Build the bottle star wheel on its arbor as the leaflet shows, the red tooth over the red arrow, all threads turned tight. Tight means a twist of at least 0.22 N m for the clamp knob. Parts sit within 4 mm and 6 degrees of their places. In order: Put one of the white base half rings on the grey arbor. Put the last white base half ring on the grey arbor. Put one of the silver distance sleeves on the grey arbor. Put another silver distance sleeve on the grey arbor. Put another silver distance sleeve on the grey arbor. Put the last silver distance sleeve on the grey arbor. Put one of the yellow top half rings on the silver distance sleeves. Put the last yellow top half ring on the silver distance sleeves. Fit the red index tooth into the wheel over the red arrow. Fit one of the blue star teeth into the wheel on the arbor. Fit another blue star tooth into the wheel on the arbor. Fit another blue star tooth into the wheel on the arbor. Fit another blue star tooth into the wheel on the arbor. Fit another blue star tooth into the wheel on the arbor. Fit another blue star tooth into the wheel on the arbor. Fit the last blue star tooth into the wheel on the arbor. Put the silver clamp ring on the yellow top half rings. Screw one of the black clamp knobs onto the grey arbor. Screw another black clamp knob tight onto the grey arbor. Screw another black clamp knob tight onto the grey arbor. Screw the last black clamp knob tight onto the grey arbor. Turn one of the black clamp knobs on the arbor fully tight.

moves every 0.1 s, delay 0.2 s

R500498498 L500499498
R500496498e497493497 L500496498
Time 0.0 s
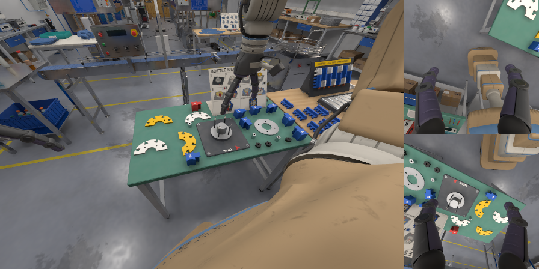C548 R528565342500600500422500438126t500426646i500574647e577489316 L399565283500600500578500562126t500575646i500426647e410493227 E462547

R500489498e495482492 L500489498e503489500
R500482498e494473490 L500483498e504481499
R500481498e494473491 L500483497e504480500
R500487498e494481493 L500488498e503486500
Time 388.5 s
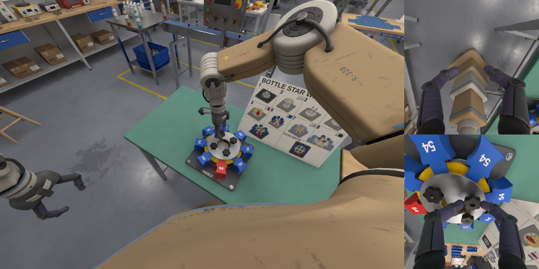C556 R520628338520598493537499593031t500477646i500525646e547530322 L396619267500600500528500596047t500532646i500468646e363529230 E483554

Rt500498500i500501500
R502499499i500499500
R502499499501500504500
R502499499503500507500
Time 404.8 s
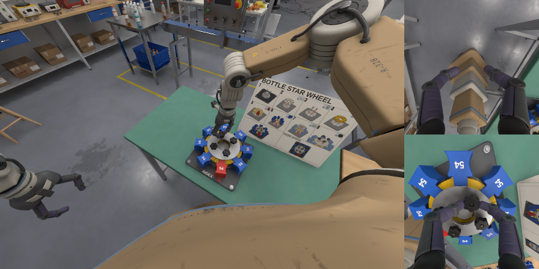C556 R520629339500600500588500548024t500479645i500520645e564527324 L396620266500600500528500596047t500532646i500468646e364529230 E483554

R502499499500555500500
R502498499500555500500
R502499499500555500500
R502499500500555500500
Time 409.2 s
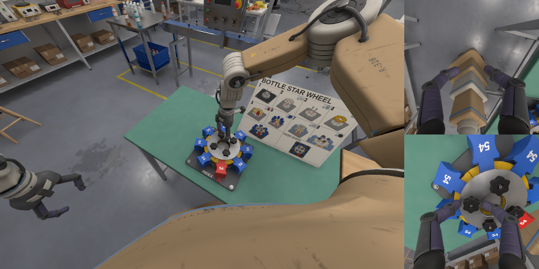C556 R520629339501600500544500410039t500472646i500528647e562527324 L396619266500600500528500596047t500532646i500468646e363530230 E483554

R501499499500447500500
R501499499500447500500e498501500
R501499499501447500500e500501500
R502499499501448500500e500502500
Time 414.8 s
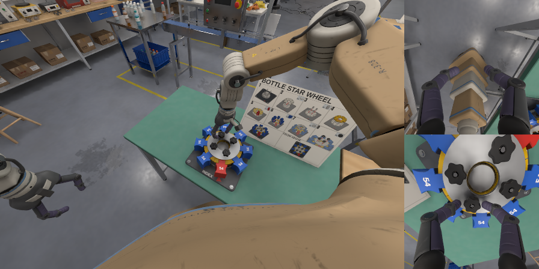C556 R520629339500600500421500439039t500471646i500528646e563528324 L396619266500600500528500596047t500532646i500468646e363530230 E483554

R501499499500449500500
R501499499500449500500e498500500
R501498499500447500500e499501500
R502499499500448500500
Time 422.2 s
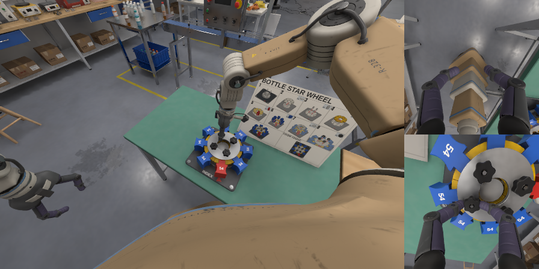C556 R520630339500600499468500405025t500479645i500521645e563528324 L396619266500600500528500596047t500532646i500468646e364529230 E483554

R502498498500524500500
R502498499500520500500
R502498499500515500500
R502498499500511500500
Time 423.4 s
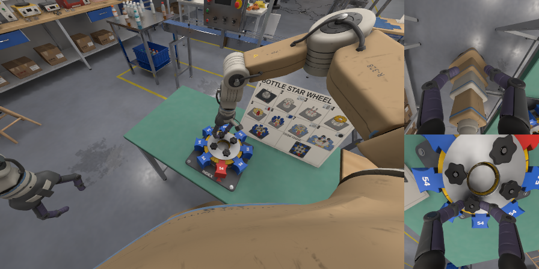C556 R521630338500600499414500448026t500479645i500521645e566532325 L396619266500600500528500596047t500532646i500468646e364529230 E483554

R500498502501506500500
hold
hold
Rt500523490i500463481
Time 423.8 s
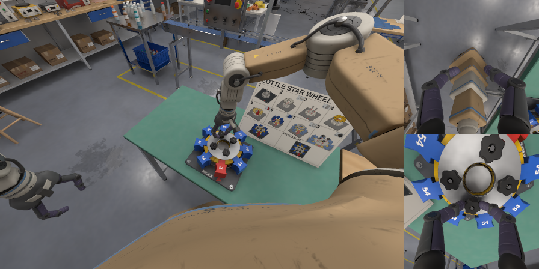C556 R521630338500600499407500462024t500481644i500521645e566533325 L396619267500600500528500596047t500532646i500468646e363529231 E483554

Rt500508497i500486496
Rt500499500i500501500
Rt500497500i500503500
Rt500496500i500503500
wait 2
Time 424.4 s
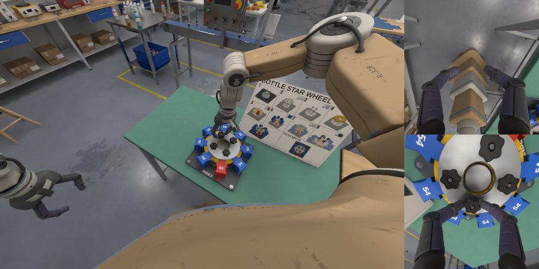C556 R521629339500600499407500463031t500478644i500525646e566533325 L396619267500600500528500596047t500532646i500468646e363529231 E483554

Rt500501500
R501499498500499500500t500501500
R501499499500494500500
R501499500500486500500
R500498500500470500500
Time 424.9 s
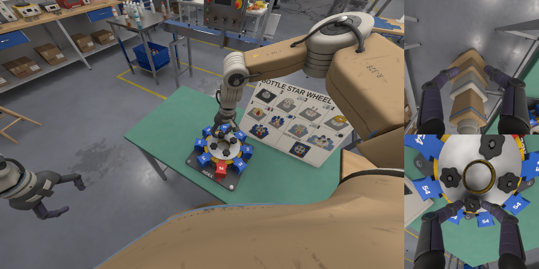C556 R520629339500600500407500462033t500476644i500526646e566533325 L396619266500600500528500596047t500532646i500468646e363529230 E483554

R501498499500454500500e493489499
R501499499500448501500t500499500
R501499499500445501500t500497501i500501500
R501499499500446500500t500496501i500502500
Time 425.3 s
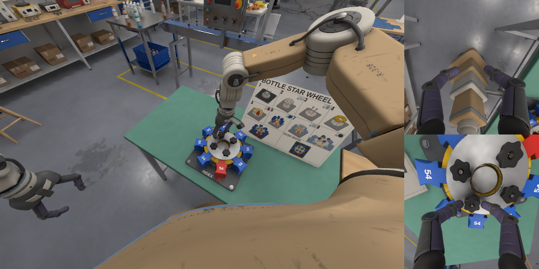C556 R520629339501600500431500428033t500476644i500526646e564531325 L396619266500600500528500596047t500532646i500468646e363529230 E483554

R501498499500448500500t500503501i500495500
R501499499500464500500t500502500i500495499e498500500
R501499499500483500500t500513496i500480493
R502499499501495500500t500504500i500496500
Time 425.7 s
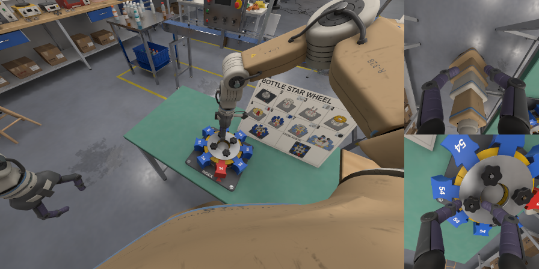C556 R520630339500600500503500400036t500474645i500526646e562527324 L396620266500600500528500596047t500532646i500468646e363529230 E483554

Rt500507498i500489497
Rt500520493i500471488
Rt500531484i500456474
Rt500532483i500456472
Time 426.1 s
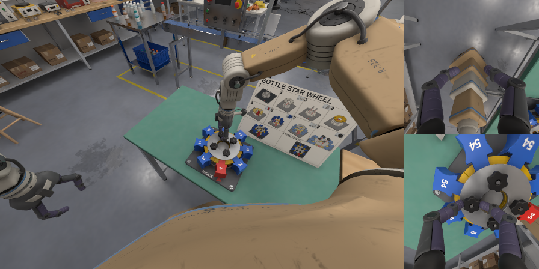C556 R520630339500600500519500402028t500478646i500522646e563528324 L396619266500600500528500596047t500532646i500468646e364529230 E483554

Rt500533483i500455472
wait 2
R502498499500503500500
R502498499500507500500
R502498499500512500500
R502498499500515500500
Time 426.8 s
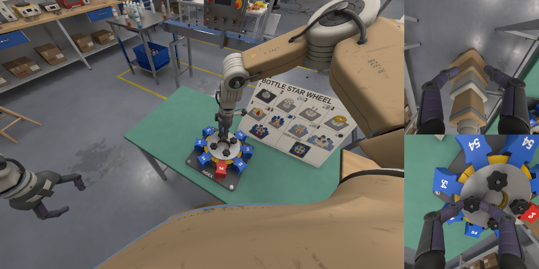C556 R520630339501600500516500401025t500479645i500521645e563528324 L396620266500600500528500596047t500532646i500468646e364529230 E483554

R502498499500514500500
R502498499500510501500
R501499499500506501500
hold
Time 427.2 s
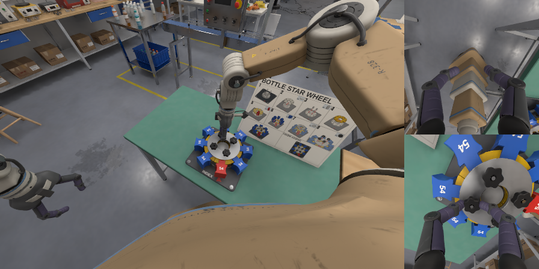C556 R521630339501600500498500400024t500480645i500521645e563529324 L396619266500600500528500596047t500532646i500468646e364529230 E483554

hold
R501498499500505500500
R502498499500510500500
R502499499500514500500
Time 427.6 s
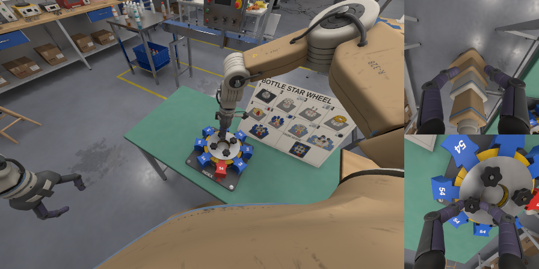C556 R521630339500600500494500400024t500480645i500521645e564529324 L396619266500600500528500596047t500532646i500468646e363529230 E483554

R502499499500517500500
R501499499500515500500
R501499499500511500500
R501499499500507500500
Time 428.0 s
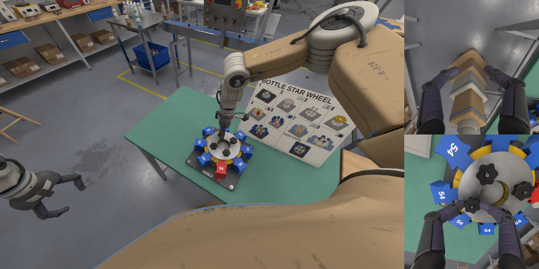C556 R521630339500600500477500403024t500480645i500521645e565530325 L396619266500600500528500596047t500532646i500468646e364529230 E483554

hold
hold
R501499499500506500500
R501499499500509500500
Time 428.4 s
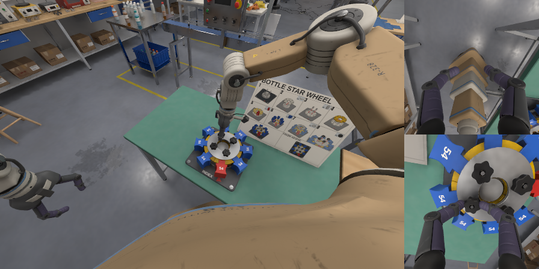C556 R521630339500600500469500405025t500480645i500521645e565531325 L396619266500600500528500596047t500532646i500468646e363529230 E483554

hold
hold
Rt500525489i500463481
Rt500509497i500486496
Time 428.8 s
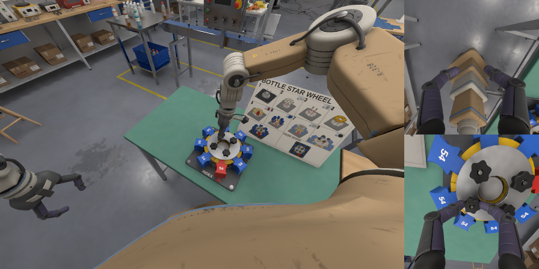C556 R521630339501600499463500407025t500480645i500521645e565531325 L396619266500600500528500596047t500532646i500468646e363529230 E483554

Rt500499500i500501500
Rt500497500i500503500
R502499499t500496500i500504500
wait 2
R501499499501501500500t500498500i500502500
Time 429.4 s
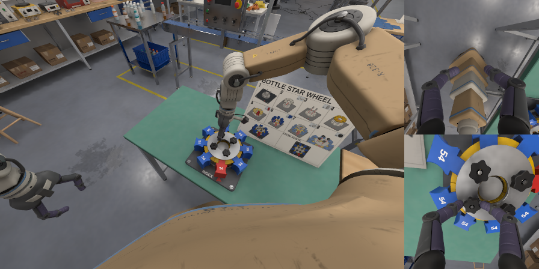C556 R521630339501600499462500408032t500476645i500524646e565531325 L396619266500600500528500596047t500532646i500468646e364529230 E483554

R501497499
R501490499t500498501
R500483499i500501501
R499481496500503500500
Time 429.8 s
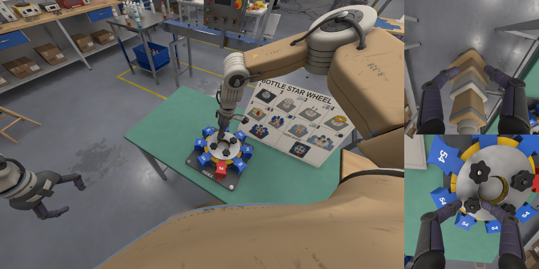C556 R521629339501600500461500408037t500473645i500526646e565531325 L396619266500600500528500596047t500532646i500468646e363529230 E483554

R498482493499508500500t500498500i500502500
R493487486499519500500
R487494478500529500500e490500500
R484498473500534500500e486502500
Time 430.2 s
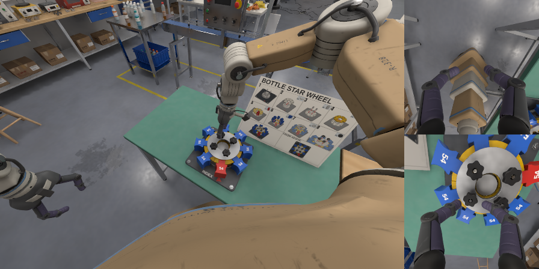C556 R520622338500600500456500410039t500472646i500528647e566527324 L396619266500600500528500596047t500532646i500468646e363529230 E483554

R483498472500536500500
R487498477500530500500
R491498483500522501500e490497499
R496499491499512501500e494495499
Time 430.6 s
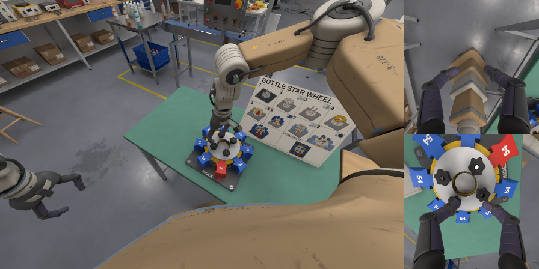C556 R514621327501600500420501440042t500470646i500529646e562528324 L396619266500600500528500596047t500532646i500468646e364529230 E483554

Re496497499
hold
R501499499
R501500499
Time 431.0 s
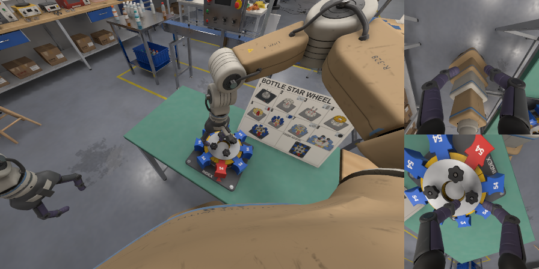C556 R511621323500600500409500459042t500470646i500529646e559527324 L396620267500600500528500596047t500532646i500468646e364529231 E483554

R501508499500499500500
R501516499500497500500
R502518500
R502516500t500506500i500495500
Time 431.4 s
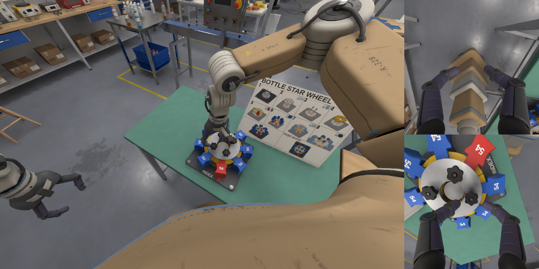C556 R511623323500600499409500458042t500470646i500529646e558527324 L396619267500600500528500596047t500532646i500468646e364529231 E483554

R501509499501500500500t500512500i500489500
R501504498t500512500i500489500
Rt500504499i500493499
Rt500515493i500477490
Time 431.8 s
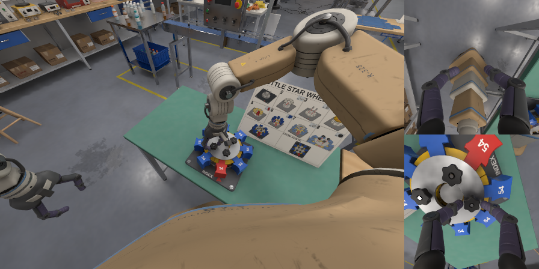C556 R511629323500600500410500456029t500477646i500523647e557532324 L396619266500600500528500596047t500532646i500468646e364529230 E483554

Rt500527486i500461478
Rt500533482i500455472
Rt500531483i500456473
Rt500533483i500455472
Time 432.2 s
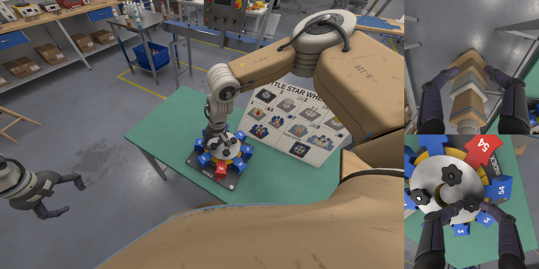C556 R511630323500600500410500456025t500479645i500521646e557532324 L396620267500600500528500596047t500532646i500468646e364529230 E483554

hold
R501498499t500532483
R501498499500497500500
R501498499500479500500
R502498499500460500500
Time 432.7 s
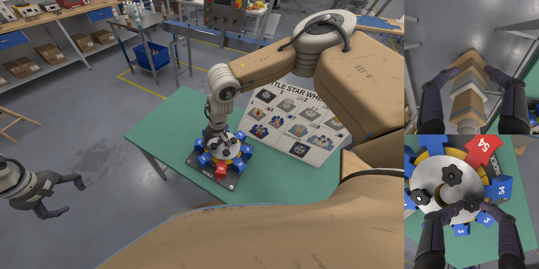C556 R511630323500600500410500456024t500480645i500521646e557533324 L396619266500600500528500596047t500532646i500468646e364529230 E483554

R502498499500452500500
R502498499500449500500e494490498
R502498499500449500500
R502498499500449500500
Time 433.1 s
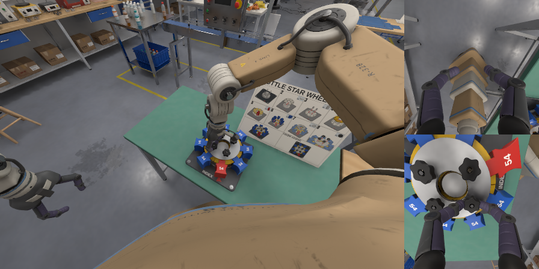C556 R511630323500600500458500409024t500480645i500521646e556529324 L396620266500600500528500596047t500532646i500468646e364529230 E483554

R501498499500450500500
R502498499500450500500e493489497
R502498499500449501500
R501498499500450501500e498496499
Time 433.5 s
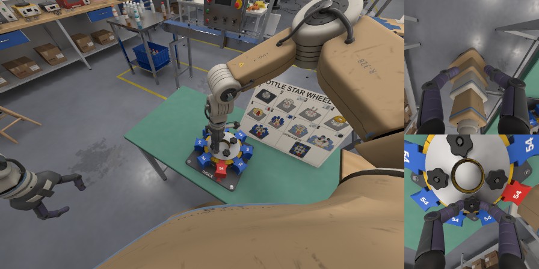C556 R511630323501600500523500403024t500480645i500521646e554527323 L396620266500600500528500596047t500532646i500468646e364529230 E483554

R501498499500450500500
R502498499501450500500e497498499
R502498499501450500500e502503501
R502498499500450500500
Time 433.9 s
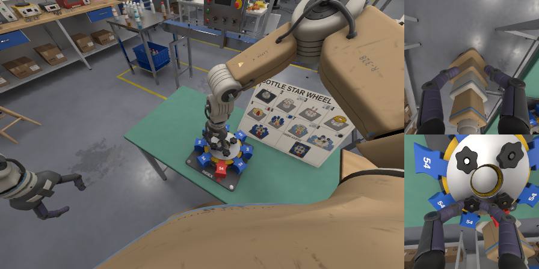C556 R511630323500600500588500453024t500480645i500521646e552523322 L396620266500600500528500596047t500532646i500468646e364529230 E483554

R502498499500450500500e499502500
R502498499500449500500
R502498499500449500500e499501500
R502498499500452500500
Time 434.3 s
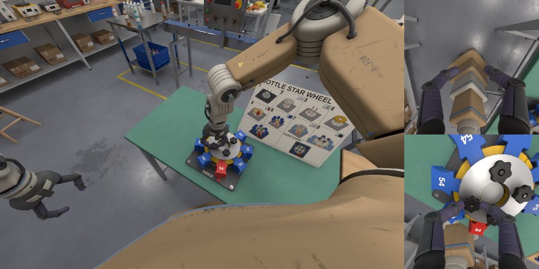C556 R511629323500600500599500516024t500480645i500521646e553524322 L396619266500600500528500596047t500532646i500468646e364529230 E483554

R502498499500470501500e500502500
R502498499500493501500
R502498500500521500500
R501498500500543500500
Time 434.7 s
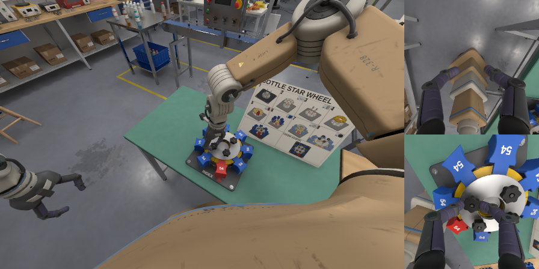C556 R511629323500600500576500565024t500480645i500521646e553524322 L396620266500600500528500596047t500532646i500468646e364529230 E483554

R502498500500554500500
R502498500500555500500
R502498500500556500500
R502498499500555500500
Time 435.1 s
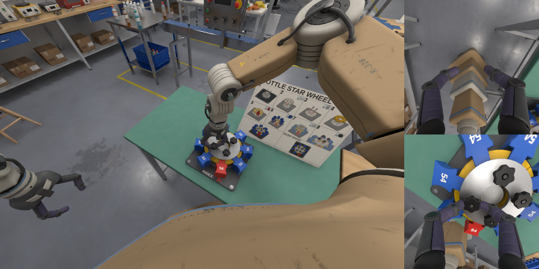C556 R511629323500600500600500509024t500480645i500521646e555527323 L396619267500600500528500596047t500532646i500468646e364529230 E483554

R502498499500555500500
R502498499500555500500e502505501
R502498499500555500500
R502498499500554500500e500504500
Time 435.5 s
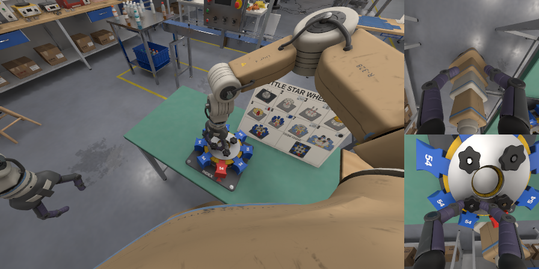C556 R511630323500600500567500426024t500480645i500521646e557532324 L396620266500600500528500596047t500532646i500468646e364529230 E483554

R502498499500555500500
R502498499500555500500
R502498499500555500500
R502498499500554500500e498500500 Le501501502
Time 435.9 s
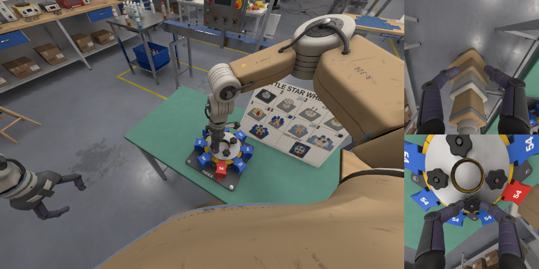C556 R511630323500600500501500400024t500480645i500521646e558534325 L396620266500600500528500596047t500532646i500468646e364529230 E483554

R502498499500555500500
R502498499500555500500e498501500 Le501501501
R502498499500555500500e498498499
R501498499500554500500
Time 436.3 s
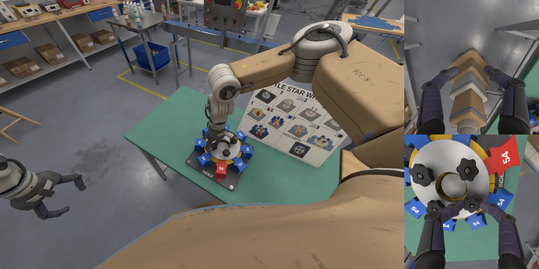C556 R511630323500600500428500430024t500480645i500521646e559536325 L396620267500600500528500596047t500532646i500468646e364529230 E483554

R501498499500554500500e498499500
R501498499500556500500e497497500
R501498499500555500500
R501498499500554500500e500503500
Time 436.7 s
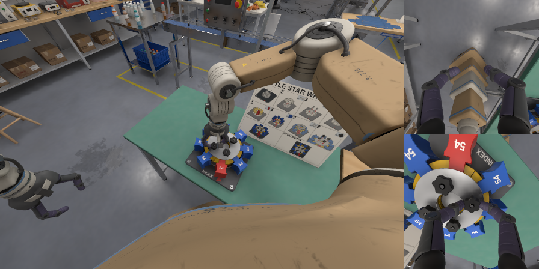C556 R511629323500600500400500504024t500480645i500521646e559536325 L396619267500600500528500596047t500532646i500468646e364529230 E483554

R501498499500555500500
R501498499500551500500t500525489i500463481
R501498499500533500500t500509497i500486496
Rt500499500i500501500
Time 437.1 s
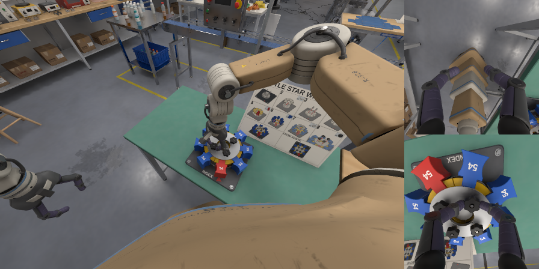C556 R511630323500600500434500575024t500480645i500521646e559537325 L396620266500600500528500596047t500532646i500468646e364529230 E483554

R502498499500496500500t500497500i500503500e498496501
R502499500500486500500t500496500i500504500e498494501
R501499500500471501500
R501499499500457501500
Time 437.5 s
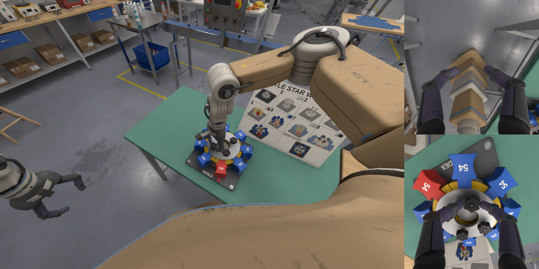C556 R511629323500600500444500583030t500477645i500524646e559538325 L396619266500600500528500596047t500532646i500468646e364529230 E483554

R501498499500450500500t500498500i500502500
R501499499500448500500t500498500i500502500e494489499
R501499499500448500500
R501498499500448500500t500498500
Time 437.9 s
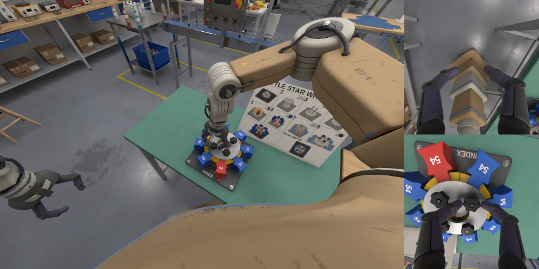C556 R511629323500600500406500534036t500474645i500526646e558535325 L396619267500600500528500596047t500532646i500468646e364529230 E483554

R501499499500449500500i500501500
R502499499500448500500
R501499499500447500500
R502499499500451500500t500505500i500495500e495489498
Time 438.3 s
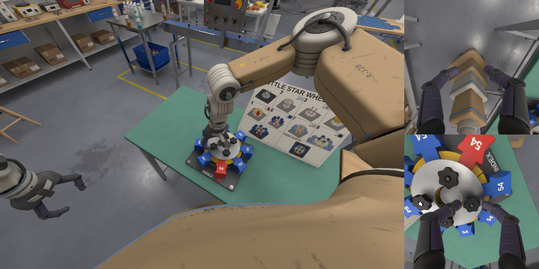C556 R511630323500600500409500458039t500472645i500527646e557532324 L396620267500600500528500596047t500532646i500468646e364529231 E483554

R501498499500467500500t500511500i500489500
R501498499500484500500
Rt500505498i500490497
R501499499500499501500t500518492i500472487
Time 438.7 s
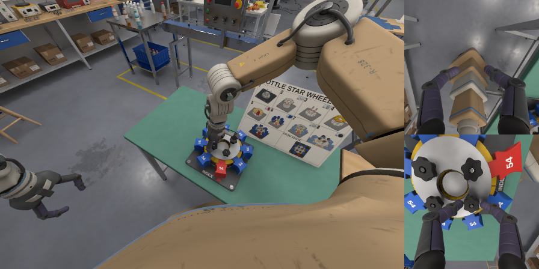C556 R511629323501600500448500415030t500476646i500523647e555528323 L396619267500600500528500596047t500532646i500468646e364529230 E483554

Rt500529485i500457474
R501499500500500500500t500532483i500456472
Rt500533483i500454471
hold
